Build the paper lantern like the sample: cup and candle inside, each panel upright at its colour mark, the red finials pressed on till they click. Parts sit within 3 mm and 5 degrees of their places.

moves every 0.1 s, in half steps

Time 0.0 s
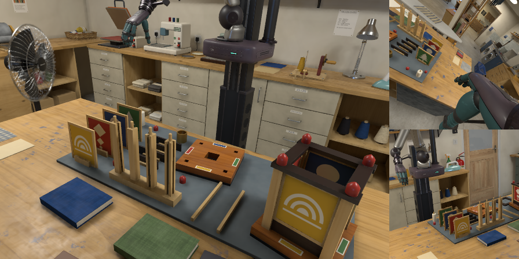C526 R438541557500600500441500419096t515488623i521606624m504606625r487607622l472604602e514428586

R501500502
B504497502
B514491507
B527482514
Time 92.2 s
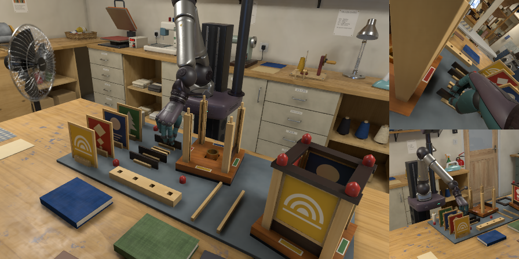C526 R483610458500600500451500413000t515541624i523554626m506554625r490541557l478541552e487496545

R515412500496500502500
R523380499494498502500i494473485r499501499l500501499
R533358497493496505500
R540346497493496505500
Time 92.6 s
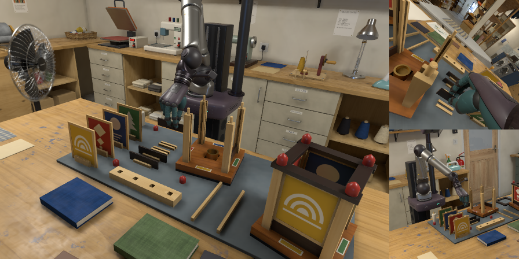C526 R487590457498600497451496413000t515541624i524554625m506554625r490542556l478542551e494492557

R543340495493496505500
R544344497493496505500
R549352497492496506500
R565378495488494507500
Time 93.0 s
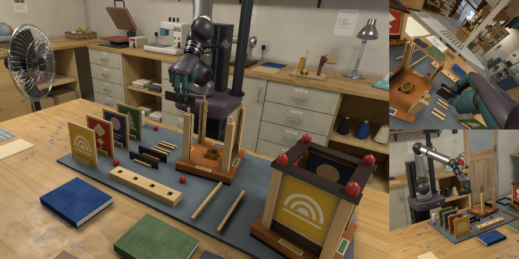C526 R494565456495600492453490412000t515541624i524554625m506554625r490542556l478542551e506489569

R587408490482492509500
R615448485477490514500
R638480482472488516500
R639502482472488516500
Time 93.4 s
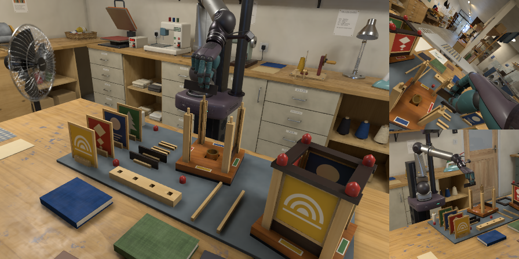C526 R513557453487597479460476412000t515541624i524554625m506554625r490542556l478542551e511489574

R625512483473490513500e446502448
R596512487478492509500e446504442
R565508491483494505500e457504448
R535504496
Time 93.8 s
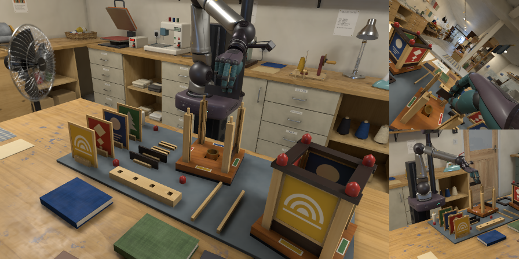C526 R528558450483593467465463414000t515541624i524554625m506554625r490542556l478542551e504490565

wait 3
R499498503
hold
hold
R499498503491498504500
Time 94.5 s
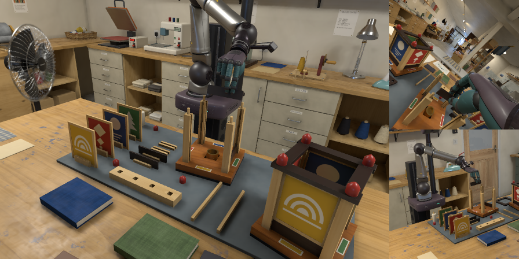C526 R529559450483593466466463414000t515541624i524554625m506554625r490542556l478542551e502490564

R498500505483496507500
R498510505
R496522506491500504500
R494528502
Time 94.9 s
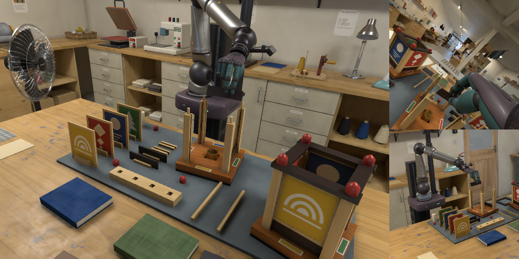C526 R529560450481589460468455416000t515541624i524554625m506554625r490542556l478542551e503489564

R496528502498500501500
R497520503501498502500
R500514506502494504500
R501508508502490506500
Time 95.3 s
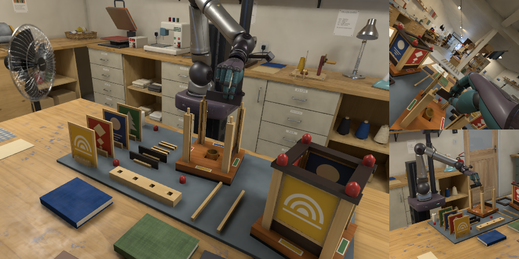C526 R529564450480589459469455416000t515541624i524554625m506554625r490542556l478542551e501490562

R502506510502490506500
R505504507501492502500
R505502502499496498500
R504502500498502494500
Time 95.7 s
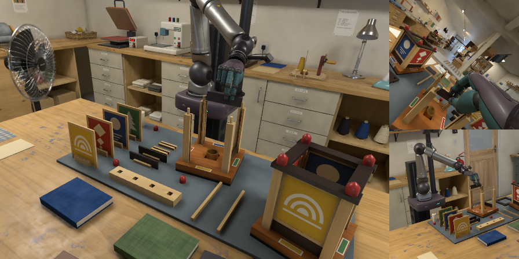C526 R529565451481589459474455414000t515541624i524554625m506554625r490542556l478542551e502490563

R501502502497506493500
R500502504497510493500
R498500505499510492500
R496500502511508489500
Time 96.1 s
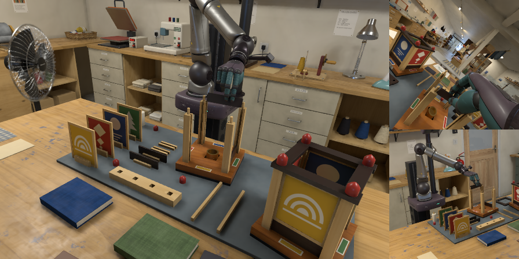C526 R530566451482589458470455416000t515541624i524554625m506554625r490542556l478542551e502490562

R491496495524504486500
R490496491534502484500e473506481
R490496487538500482500
R492500486541498483500
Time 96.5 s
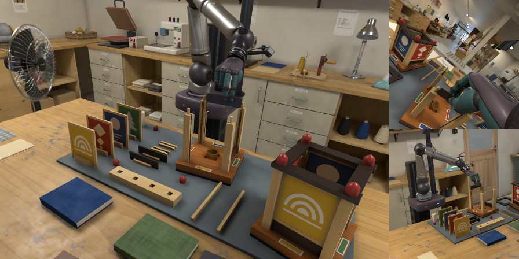C526 R529566450490596474464472411000t515541624i524554625m506554625r490542556l478542551e498491559

R492504486539498484500
R494504492530498488500
R497502497t508546467m498474482r500501500
hold
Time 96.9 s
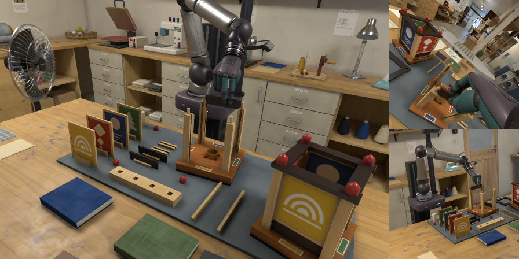C526 R528567449497600492463491407000t515541624i524554625m506554625r490542556l478542551e491493552

hold
hold
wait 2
R499516503
R499536503
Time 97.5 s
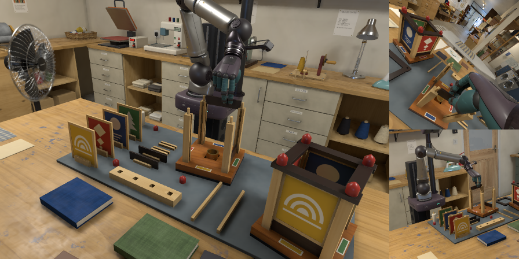C526 R528567449497600492463492407000t515541624i524554625m506554625r490543556l478542551e490493551

R499564503
R499582503
R499600503e488518449
R500610504e486524441
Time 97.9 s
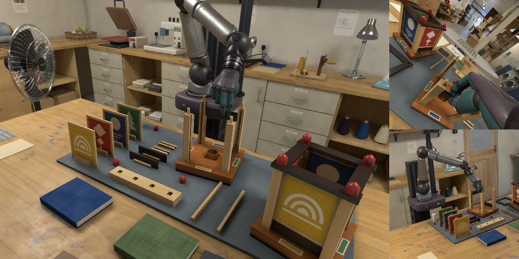C526 R528579448497600492463492407000t515541624i524554625m506554625r490543556l478542551e490495546

R500612504e489528435
R500606504e493528436
R500588504e496526443
R500572504e497524451
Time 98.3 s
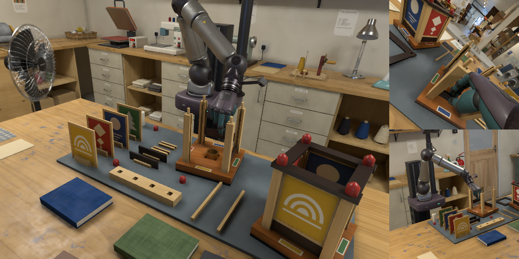C526 R528597449497600492463492407000t515541624i524554625m506554625r490543556l478542551e488500535

R499552503
R499536503
R501520502
hold
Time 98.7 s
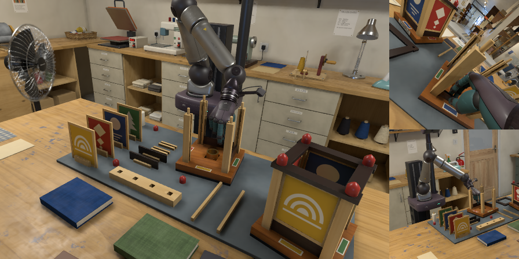C526 R528605449497600492463492407000t515541624i524554625m506554625r490543556l478542551e488502530

hold
hold
hold
R499498503t504526488i497485494m499485492
R499496503t501500500i500499500m500499500
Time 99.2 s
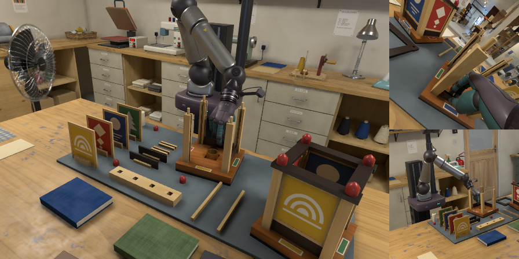C526 R528605449497600492463492407000t515541624i524554626m505554625r490543556l478542551e488502530

Rt500498500i499502500m501502500
R499494503t500497500i499504500m501504500
Rt500492499i500509499m501510499r500499502l500499501
R499492503t500490500i500509499r500500504l501497503
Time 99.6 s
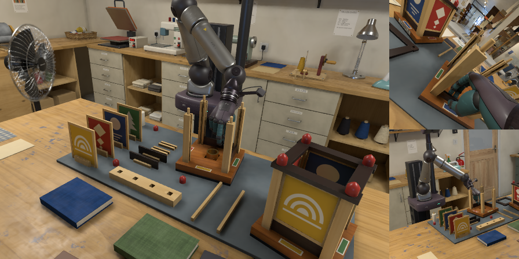C526 R528604449497600492463492407013t515534624i524561625m506562625r490542557l478542551e488502531

R496484502t500493500i500506500r500499504l501497504
R492472501m500501500r500498506l501499505
R485444500500502500500
R480416499i500499500r500499504l500500502
